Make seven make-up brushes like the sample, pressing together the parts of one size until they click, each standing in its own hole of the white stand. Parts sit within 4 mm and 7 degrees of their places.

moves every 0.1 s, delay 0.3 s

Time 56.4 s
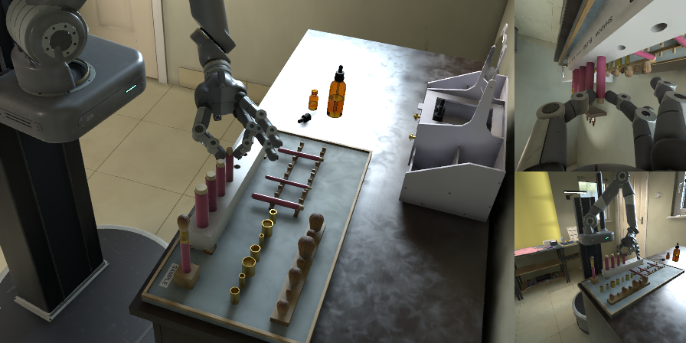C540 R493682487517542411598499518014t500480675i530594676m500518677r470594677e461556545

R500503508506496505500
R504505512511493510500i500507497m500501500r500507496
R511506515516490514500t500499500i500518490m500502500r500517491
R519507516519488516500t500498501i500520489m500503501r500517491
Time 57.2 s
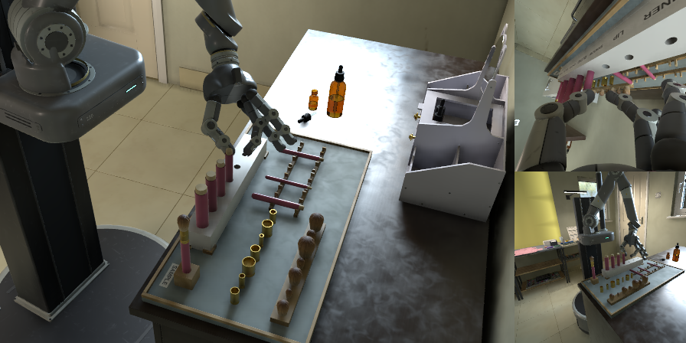C540 R499686495518568429592515537019t500478675i530612667m500520678r470611668e455547533

R528506511519489515500i500503497
R528507511519489515500i500505496
R527507510518489515500
R527507510518490515500
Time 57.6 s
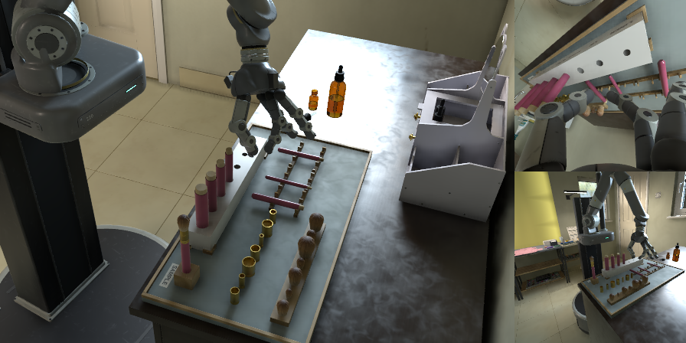C540 R513690503507590457575524561021t500477676i530622660m500521678r470623658e458544515

R529508512519489516500i500501499
R530509513520488517500
R531510513521488517500
R530511513520489517500
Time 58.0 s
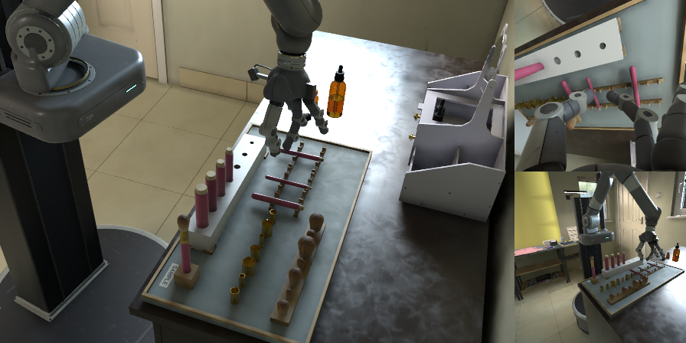C540 R525693508489598482557521579021t500477676i530625657m500521678r470624657e469552500

R526513511517490515500r500501500
R520514510514492512500
R512512506509496507500
R505510502504498503500
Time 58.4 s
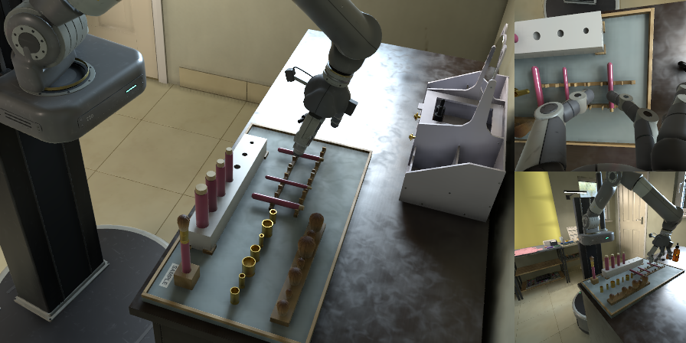C540 R537697514466594505538508592021t500477676i530625657m500521678r470624657e485572489

hold
hold
R500500500
hold
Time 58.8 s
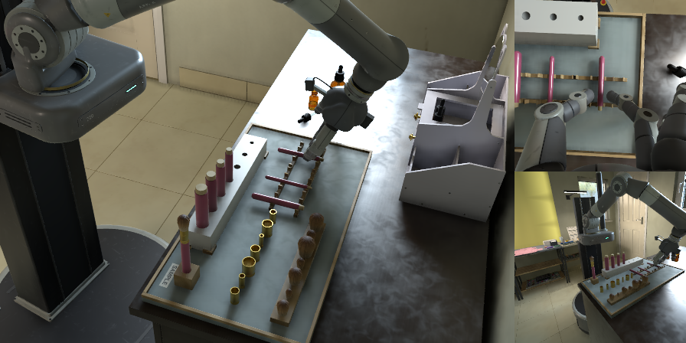C540 R540701516459591511533503594021t500477676i530625657m500521678r470625657e491582487

hold
R500502500
R500505500t500505498i500497502m500492497r500499501
R500509499500499500500t500502500i500499500m500498500r500499500
R500510499t500508498i500497502m500489497r500498502
R500508500t500514495i500495504m500481492r500495504
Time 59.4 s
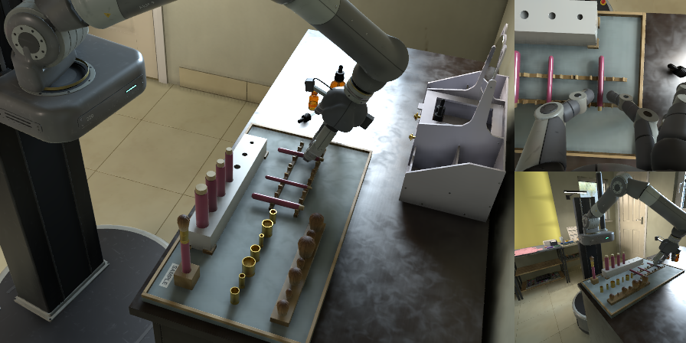C540 R540702516459591511533503594021t500477676i530625657m500521678r470625657e491582487

R500505500t500499501i500502499m500502501r500501499
R500503499500500500500t500495502m500507503r500502498
R500502499t500494503m500509504
Rt500496501
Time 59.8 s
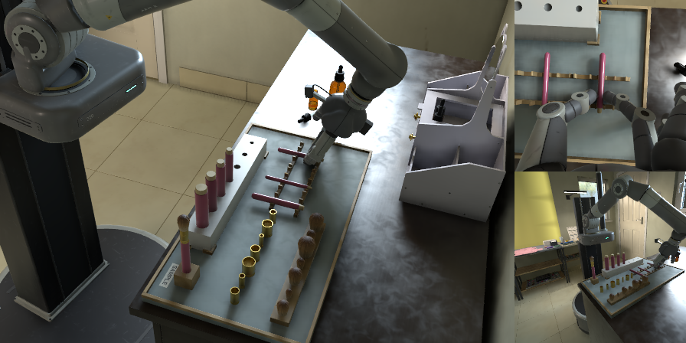C540 R540706516459591511532503595006t500483674i530622659m500513675r470623659e492584487

Rt500496501
Rt500502501m500498501
Rt500504501m500496501
hold
Rt500506500m500494500
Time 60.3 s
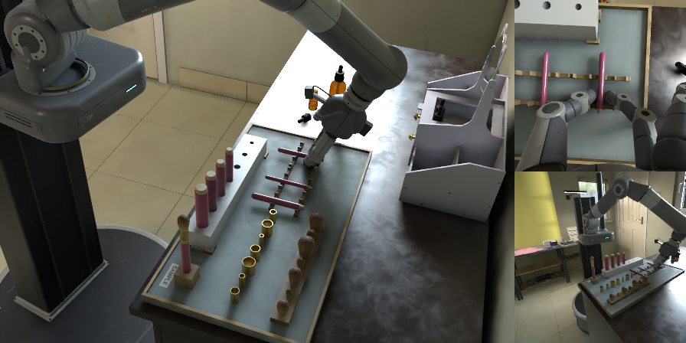C540 R540706516459591511532503595014t500480676i530625657m500517678r470625657e492584487

Rt500507499m500493499
Rt500507499m500493499
Rt500505498m500492497r500499501
Rt500511495i500496503m500482492r500494505
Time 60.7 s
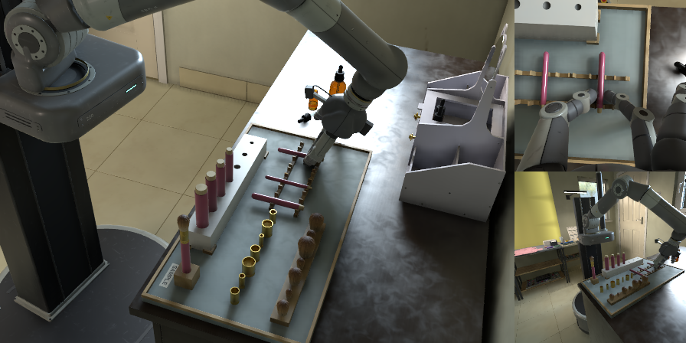C540 R541706516459591511532503595010t500482677i530625657m500516679r470625657e492584487

Rt500517492i500492506m500473487r500493506
Rt500518491i500493506m500472486r500492506
R500500500i500492506r500492506
R500494500t500517492i500492506r500492506
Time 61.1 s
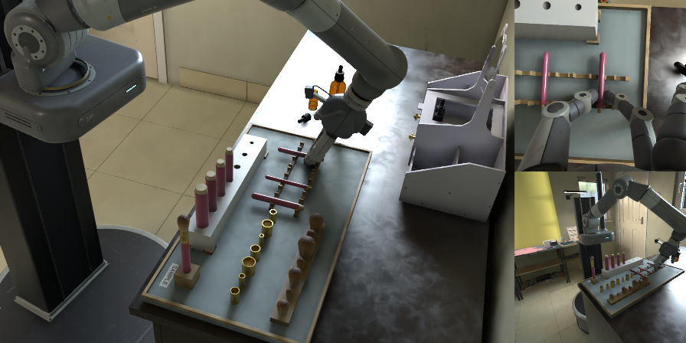C540 R541706516459591511533503595006t500485677i530624658m500515679r470623658e492584487

R499487500t500515494i500492506m500476489r500492505
R498485500499501498500t500509496i500492505m500483493r500492505
R496487500497502496500t500507497i500492505m500486494r500492505
R492481499491505491500i500492505r500492505
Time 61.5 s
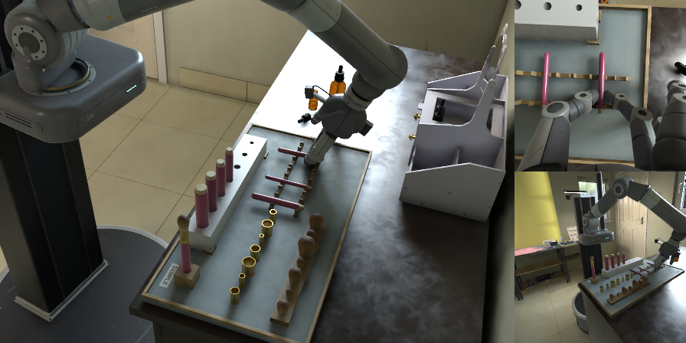C540 R541705516459591511532503595005t500486676i530614665m500514678r470614666e492584487

R487474498486508486500t500508497i500492505r500492505
R482471498483510482500t500510496i500493504m500484493r500492504e460446518
R481472498481511481500t500513495i500496502m500480491
R480475498481511481500t500515494m500477490
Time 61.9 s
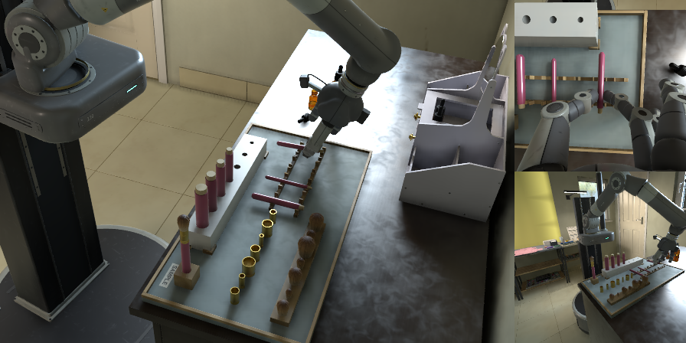C540 R538697515469595504539509592006t500485676i530604672m500514678r470603672e482567491

R478479499481511481500t500516493i500499500m500475488r500497501
R476483498482511481500t500517492i500498500m500472486
R475486497482511482500i500498501
R475488497482510482500i500497501
